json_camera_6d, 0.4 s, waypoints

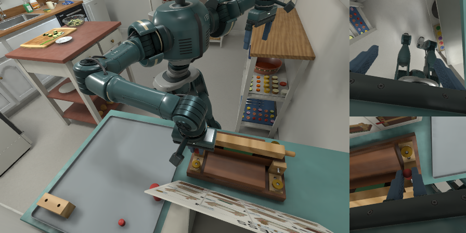R 69 103 548, 18 53 83, -94 -16 30, 17. L 336 -311 728, 10 70 70, -81 47 -36, 110. Base. Camera 613, -10 -70 -70
{"right": {"position": [0.069, 0.103, 0.548], "rotation": [-0.292, 0.835, -0.465, -0.939, -0.160, 0.303], "gripper": 0.017}, "left": {"position": [0.336, -0.311, 0.728], "rotation": [0.584, 0.533, -0.612, -0.806, 0.470, -0.360], "gripper": 0.110}, "base": [0.000, 0.000, 0.000]}

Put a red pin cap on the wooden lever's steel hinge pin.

{"right": {"position": [0.070, 0.097, 0.556], "rotation": [-0.310, 0.826, -0.471, -0.934, -0.171, 0.314], "gripper": 0.000}, "left": {"position": [0.336, -0.311, 0.728], "rotation": [0.585, 0.533, -0.612, -0.806, 0.470, -0.360], "gripper": 0.110}, "base": [0.000, 0.000, 0.000]}
